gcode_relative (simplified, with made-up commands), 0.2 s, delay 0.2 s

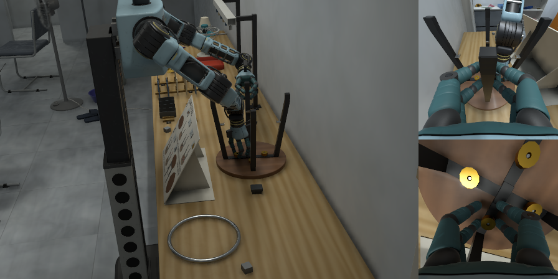R 400 27 43, 9 3 -100, 32 -95 0, 23, tips 19 -18 132, 19 21 131, -19 19 132, -19 -20 132. L 460 160 251, -14 -93 -34, -99 15 0, 14, tips 18 14 130, 19 -16 131, -19 -16 130, -19 15 130. Base. Camera 62 -1725 1025, 10 88 -46, 99 -14 -5

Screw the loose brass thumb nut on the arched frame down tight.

T1 G91 G1 X0.0 Y0.0 Z0.0 A0.0 B0.0 C0.0 S6.0
T1 M100 (thumb) 0.0 5.2 -1.8
T1 M100 (index) 0.0 -5.7 -2.9
T1 M100 (middle) 0.0 -12.0 -3.8
T1 M100 (ring) 0.0 13.7 -3.9
T2 G91 G1 X0.0 Y0.0 Z0.0 A0.0 B0.0 C0.0 S0.0
